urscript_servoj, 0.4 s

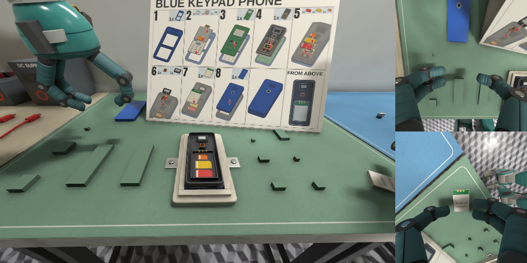R joints 88 71 -86 119 -93 72 85, 398 -219 30, 0 1 -100, -95 30 0, 36, tips 0 -28 129, 12 26 130, -12 26 130. L joints 105 87 -102 134 -100 65 -2, 383 273 78, 19 2 -98, 30 -95 3, 52, tips 0 35 132, 12 -34 133, -12 -34 133. Torso joints 470. Base. Head 17 34. Camera 192 26 188, 79 24 -56, 29 -96 0
servoj([1.5404, 1.2446, -1.4971, 2.0827, -1.6197, 1.2601, 1.4772]) # right
rq_move(181) # right
set_thumb([0.000, -0.028, 0.129]) # right
set_index([0.012, 0.026, 0.130]) # right
set_middle([-0.012, 0.026, 0.130]) # right
servoj([1.8311, 1.5147, -1.7826, 2.3327, -1.7460, 1.1273, -0.0310]) # left
rq_move(149) # left
set_thumb([0.000, 0.035, 0.132]) # left
set_index([0.012, -0.034, 0.133]) # left
set_middle([-0.012, -0.034, 0.133]) # left
set_torso([0.470])
set_base([0.000, 0.000, 0.0000])
set_head([0.2909, 0.5993])

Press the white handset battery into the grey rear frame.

servoj([1.8223, 1.5332, -1.7859, 2.3292, -1.7499, 1.1251, -0.0621]) # left
set_thumb([0.000, 0.036, 0.132]) # left
set_base([0.000, 0.000, 0.0004])
